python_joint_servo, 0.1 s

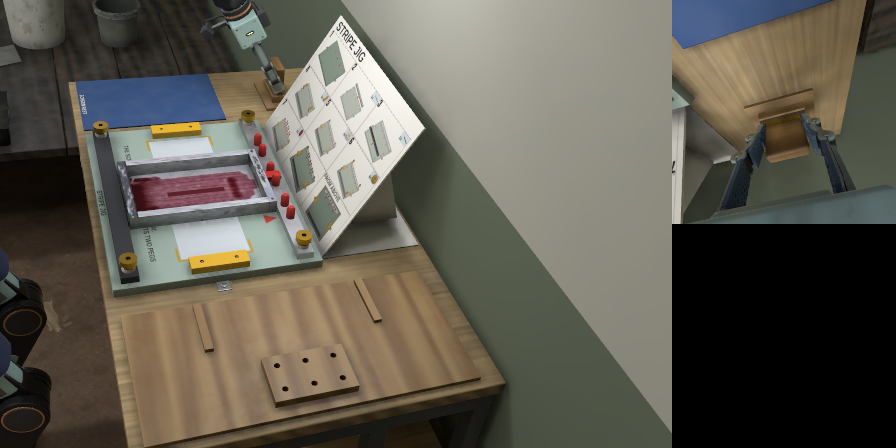R joints -37 64 -12 62 -7 31 39, 714 330 53, 47 1 -88, -1 100 0, 59. Torso joints 392. Base. Camera 251 -1200 943, 31 71 -63, 94 -31 12
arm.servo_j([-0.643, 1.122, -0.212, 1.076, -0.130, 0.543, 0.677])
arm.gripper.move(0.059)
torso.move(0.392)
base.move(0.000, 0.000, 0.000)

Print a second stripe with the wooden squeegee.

arm.gripper.move(0.020)
